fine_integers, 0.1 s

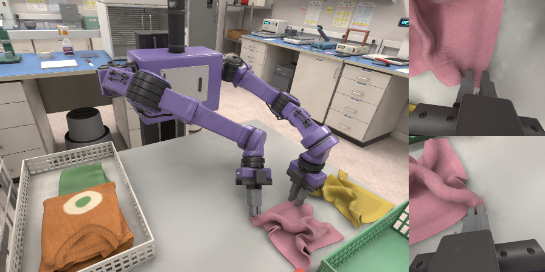R 581 -7 801, 59 -32 -74, -31 -94 16, 3. L 604 144 796, 0 -7 -100, -100 2 0, 15. Base. Camera 891 -393 1319, -72 47 -51, 51 86 5
58085,-671,80072,26902,-3437,9822,296,60433,14363,79619,21628,-22127,799,1471,0,0,0

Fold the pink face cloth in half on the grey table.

58074,-653,80079,26893,-3440,9825,442,59127,14456,79500,21587,-22101,670,1071,-3,0,0
